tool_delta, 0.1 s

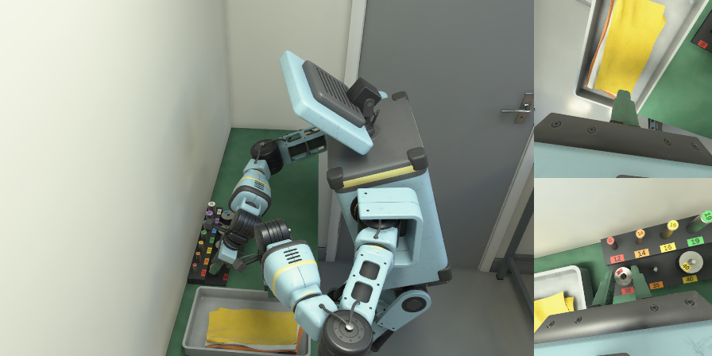R -164 1094 999, -49 87 4, 9 0 100, 29. L 10 996 815, 0 100 0, -8 0 100, 0. Base. Camera 1148, 0 60 80, 100 0 0

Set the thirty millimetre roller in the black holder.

R500500502500500500471 B500500500
